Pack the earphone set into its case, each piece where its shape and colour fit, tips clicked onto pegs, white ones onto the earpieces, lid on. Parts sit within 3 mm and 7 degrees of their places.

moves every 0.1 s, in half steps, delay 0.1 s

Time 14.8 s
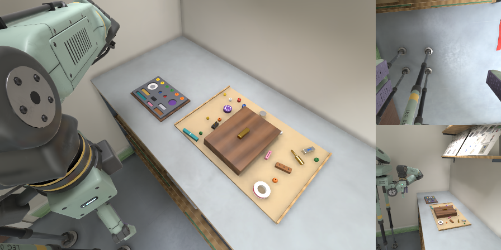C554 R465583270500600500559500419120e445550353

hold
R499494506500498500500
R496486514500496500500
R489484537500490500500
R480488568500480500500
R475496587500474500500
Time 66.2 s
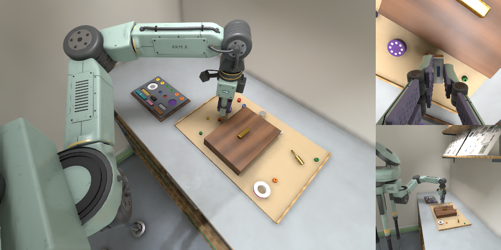C554 R522621354500600500465500406013e431568355

R397512543500526502500e403524475
R397512541500526502500e407524470
R399514542500526502500e412528467
R397516543500526500500e413532461
R401518542500526500500e425532461
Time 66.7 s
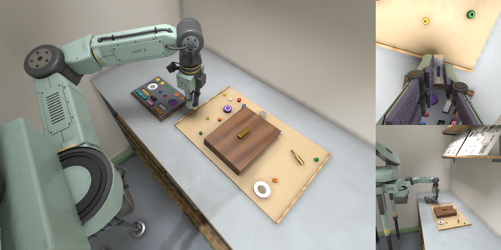C554 R495624365501600500444500417013e407575346

R399520542500526502500e428530457
R403522538500524502500e439530459
R416524534502522502500e447530462
R435526527502518500500e464522470
R461526517
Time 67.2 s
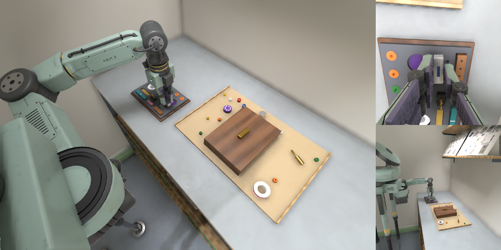C554 R471630375500600500427500431013e391583336

R485524508
R498514502
hold
R500500500500500500500
hold
hold
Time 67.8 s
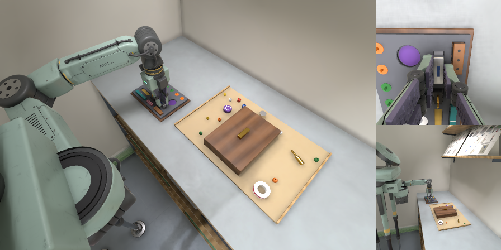C554 R469634376500600500427500432013e389585335

R500504498
R500510498
R500514500
R500514500
R500512500
R500510500
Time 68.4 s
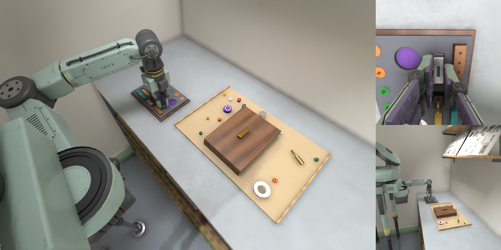C554 R469637375500600500427500432013e389587335

hold
hold
R500502500500502500510
R500502500500502500505
R500502500
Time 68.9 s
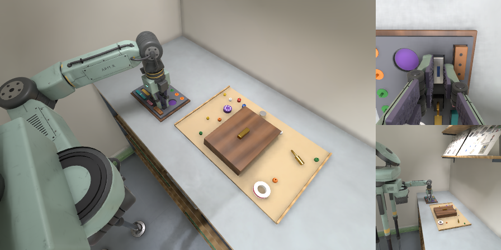C554 R469637375500600500426500433017e389587335

hold
R500498500
R500488500
R502476498
R513468492
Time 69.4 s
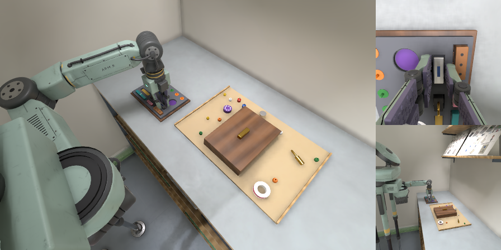C554 R469636375500600500426500433018e389586335

R533466483498502500508
R559468470500506500500e536470528
R581472457500508500500e551468538
R596476450500510500500e564474546
R601480448500510500500e576480550
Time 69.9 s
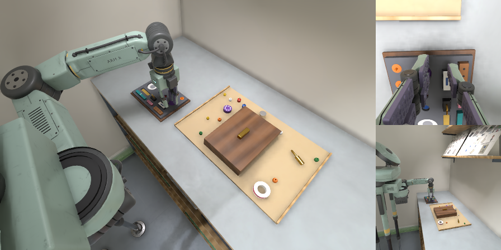C554 R483627368500600500423500436026e400580343

R601486448498510500500e580478546
R603486446498510500500e585476543
R603488446500508500500e591480540
R603488446500510498500e598482535
R601490448500510498500e599484529
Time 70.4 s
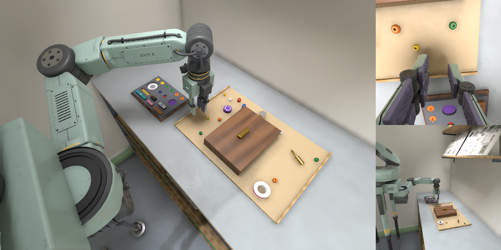C554 R508624355499600500418499442026e419575352

R603492446500510498500e604484523
R603494448498510500500e607488518
R601494448498510500500e608488510
R601496448500510498500e607492504
R603496446500510498500e608492496
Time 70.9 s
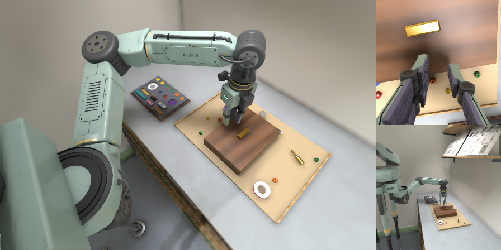C554 R538622340499600499413499451026e453570358

R603498446500508498500e607494489
R603500446500510498500e610496482
R603502446500510498500e609500476
R601506448500510498500e606504469
R603510448500510498500e605508463
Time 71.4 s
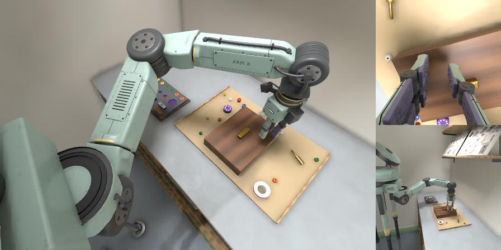C554 R562621327499600499409499458026e477569354

R598516450500510498500e599512458
R587526456500508498500e583514460
R572534464500506498500e568520466
R541534480500504498500
R517530494
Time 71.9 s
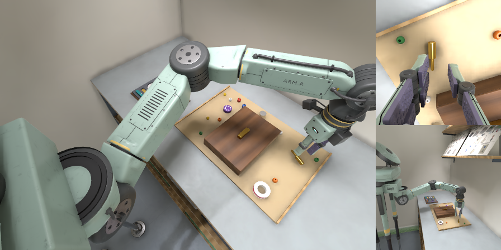C554 R588628314499600499406499465026e504573343

R502518502
hold
hold
hold
R500514500
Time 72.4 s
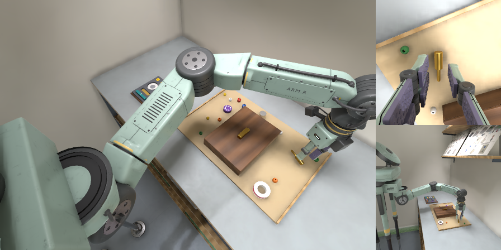C554 R589631314499600499406499466026e503575343

R500530502502498498500
R500538502
R500534502500498500500
R500524500
R500512500
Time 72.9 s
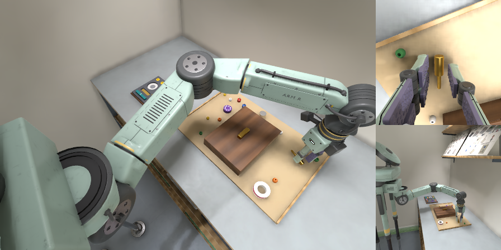C554 R589637314500600500406500465026e503578344

R500504500
hold
R500502500500500500474
hold
hold
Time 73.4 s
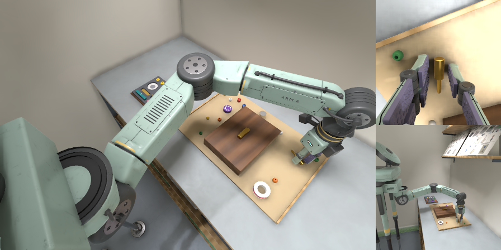C554 R589639314500600500406500465025e503579344

hold
hold
hold
hold
hold
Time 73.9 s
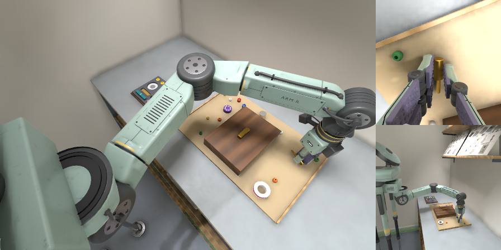C554 R589639314500600500406500465012e503579344

hold
hold
R500486500e498486498
R498472502500498500500
R487454508500492500500
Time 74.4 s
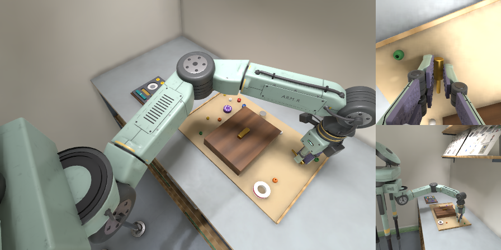C554 R588636314500600500407500464012e503577344

R473444516500482500500
R460448522500472500500e459466516
R451460529500464500500e450468521
R447474533500462502500e446476522
R447482533500462502500e446480520
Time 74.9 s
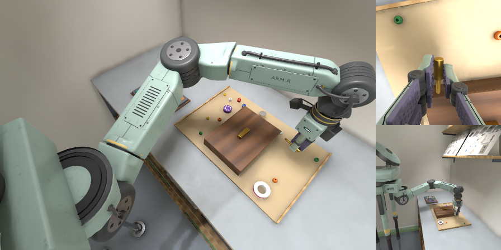C554 R578625321501600500419501441012e492570349

R447486533500462502500
R447486533500462500500
R447488533500462500500
R447490533500462502500
R447492533498462502500e444484510
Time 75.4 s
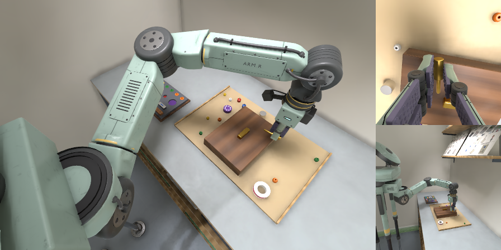C554 R563622329500600501445501417012e476567354

R449494533498462502500e442482508
R447494533500462500500
R447494533500462500500
R447496533500462502500
R447498533500462502500
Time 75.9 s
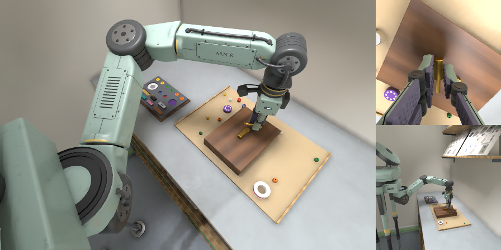C554 R549620338500600500477500403012e460563356

R447498533500462502500
R447498533500462500500e445514506
R449498533500462500500e447520506
R447500533500462502500e445508500
R447500533500462502500e444496494
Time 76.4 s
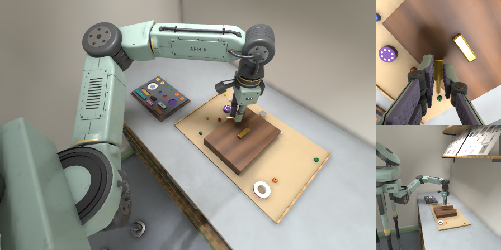C554 R535620346500600500512500401012e445565356

R447500533500462500500e443492490
R447500533500462500500
R447500533500462502500
R447500533500462502500
R447502533500462500500
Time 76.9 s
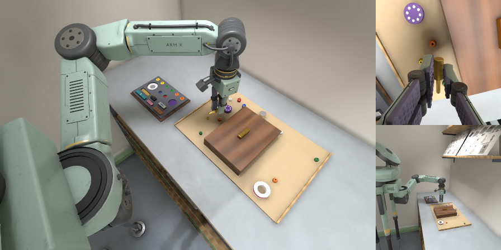C554 R521620355500600500545500411012e431564353

R447502533500462500500e448494482
R447502531500462502500e452490481
R447504533500462502500e455490479
R447504533500464500500e455492477
R447502533500462500500
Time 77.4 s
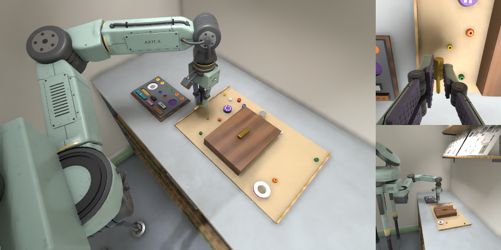C554 R506621364500600500573500432012e418562348

R447502533500462500500
R449504533500462502500
R447506533500462502500e460514484
R447506533502462500500e461530488
R446504535502462500500
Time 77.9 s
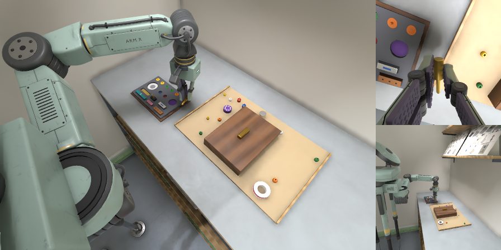C554 R492622372500600500592500462012e407565343

R447504533500462500500
R447506533500462500500
R447506533500462500500
R447506533500462502500
R447508533500462502500e477496480
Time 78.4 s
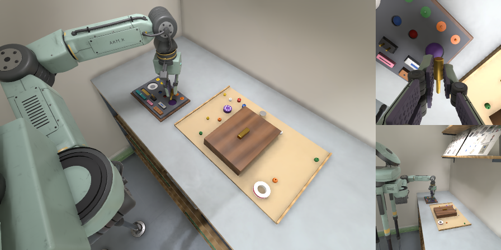C554 R478623381500600500600500496012e399567338

R447508533500462500500e477492478
R447506533502462500500
R447508533502460500500
R447510533500462500500
R449508531500464500500
